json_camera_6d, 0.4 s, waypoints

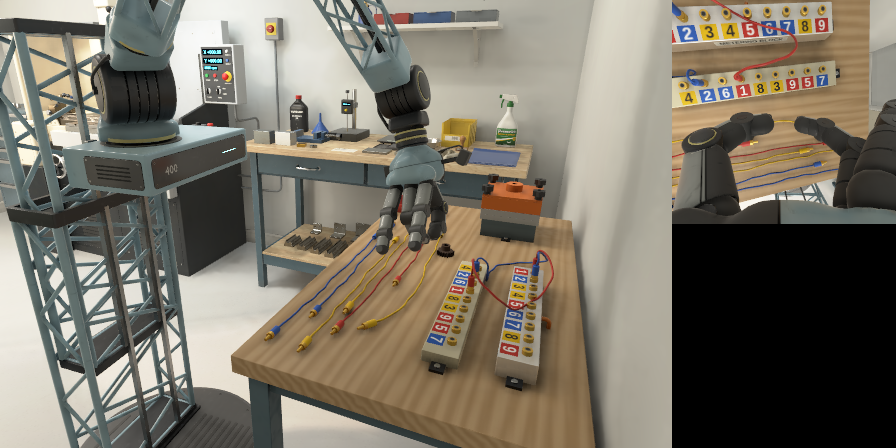R 175 29 846, 19 98 5, -57 15 -81, 25, tips 0 -25 158, 30 125 157, 0 23 160, -30 124 157. Base. Camera 1350, 0 -94 -35
{"arm": {"position": [0.175, 0.029, 0.846], "rotation": [0.801, -0.127, -0.585, -0.568, 0.148, -0.810], "gripper": 0.025, "thumb": [0.000, -0.025, 0.158], "index": [0.030, 0.125, 0.157], "middle": [0.000, 0.023, 0.160], "ring": [-0.030, 0.124, 0.157]}, "base": [0.000, 0.000, 0.000]}

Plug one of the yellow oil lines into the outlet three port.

{"arm": {"position": [0.142, 0.042, 0.828], "rotation": [0.977, 0.009, -0.212, -0.210, 0.170, -0.963], "gripper": 0.025, "thumb": [0.000, -0.025, 0.158], "index": [0.030, 0.124, 0.157], "middle": [0.000, 0.023, 0.161], "ring": [-0.030, 0.124, 0.157]}, "base": [0.000, 0.000, 0.000]}
